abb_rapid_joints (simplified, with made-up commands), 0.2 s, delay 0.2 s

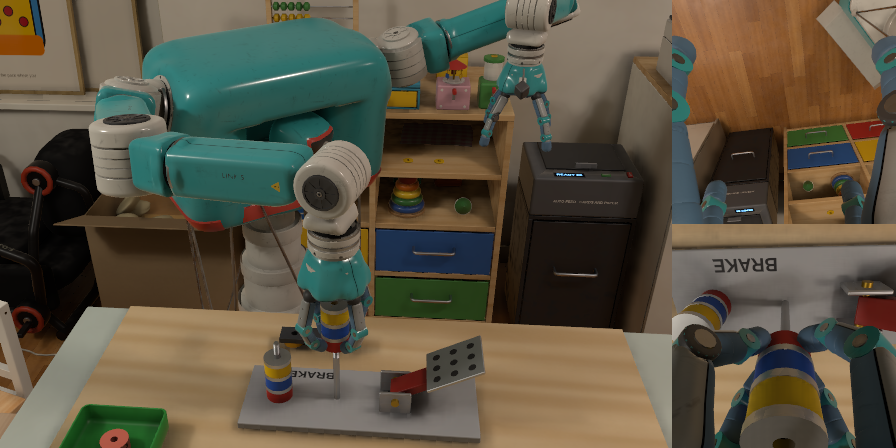R joints 100 41 -77 57 99 -95 30, 608 -207 123, 0 -1 -100, 99 12 0, 28, tips 0 -21 122, 21 0 122, 0 21 122, -20 0 122. L joints 93 91 -61 126 -64 98 -31, 353 322 182, 0 0 -100, 0 -100 0, 126, tips 0 73 123, 73 0 123, 0 -73 123, -73 0 123. Torso joints 297. Camera 1215 -562 684, -75 44 -50, 52 86 -2
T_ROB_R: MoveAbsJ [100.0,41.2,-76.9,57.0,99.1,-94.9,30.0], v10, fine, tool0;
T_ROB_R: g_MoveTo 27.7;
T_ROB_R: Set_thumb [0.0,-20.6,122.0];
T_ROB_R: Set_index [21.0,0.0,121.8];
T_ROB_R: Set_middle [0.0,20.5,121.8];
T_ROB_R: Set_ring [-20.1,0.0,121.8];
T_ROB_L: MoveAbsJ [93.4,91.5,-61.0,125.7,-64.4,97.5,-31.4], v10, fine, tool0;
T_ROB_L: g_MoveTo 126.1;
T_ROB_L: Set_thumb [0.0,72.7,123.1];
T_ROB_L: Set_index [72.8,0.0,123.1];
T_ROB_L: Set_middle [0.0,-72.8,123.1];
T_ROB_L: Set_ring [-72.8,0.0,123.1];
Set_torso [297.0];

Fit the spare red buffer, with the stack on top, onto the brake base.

T_ROB_R: MoveAbsJ [100.2,41.5,-78.8,57.7,100.3,-93.3,30.3], v50, fine, tool0;
T_ROB_R: g_MoveTo 13.1;
T_ROB_R: Set_thumb [0.0,-7.1,115.4];
T_ROB_R: Set_index [1.0,-2.0,111.8];
T_ROB_R: Set_middle [0.0,0.3,111.4];
T_ROB_R: Set_ring [-1.1,-2.0,111.8];
T_ROB_L: MoveAbsJ [93.7,91.5,-60.9,125.6,-64.2,97.7,-31.4], v10, fine, tool0;
Set_torso [295.5];
